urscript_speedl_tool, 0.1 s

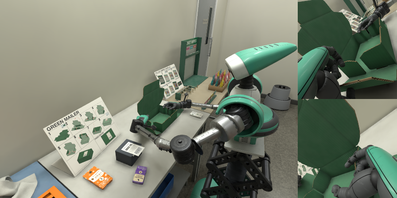R 146 686 1237, -58 6 -81, -82 -3 58, 29, tips 25 17 124, 18 78 126, 6 43 73, -10 41 65, -22 39 59. L -22 674 975, 12 88 47, -21 48 -85, 30, tips 15 -16 107, 16 -78 107, 6 -43 74, -10 -40 66, -22 -39 60. Base. Camera 758, 0 43 90, 100 1 0

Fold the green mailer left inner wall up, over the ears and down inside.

speedl(in_tool([0.000, 0.000, 0.000, 0.00, 0.00, 0.00]), a=5) # right
rq_move(160) # right
set_thumb([0.000, 0.000, 0.000]) # right
set_index([0.000, 0.000, 0.000]) # right
set_middle([0.000, 0.000, 0.000]) # right
set_ring([0.000, 0.000, 0.000]) # right
set_little([0.000, 0.000, 0.000]) # right
speedl(in_tool([0.046, -0.158, -0.046, 0.06, 0.03, -0.01]), a=5) # left
rq_move(176) # left
set_thumb([0.000, 0.000, 0.000]) # left
set_index([0.000, 0.000, 0.000]) # left
set_middle([0.000, 0.000, 0.000]) # left
set_ring([0.000, 0.000, 0.000]) # left
set_little([0.000, 0.000, 0.000]) # left
set_base([0.000, 0.000, 0.00])
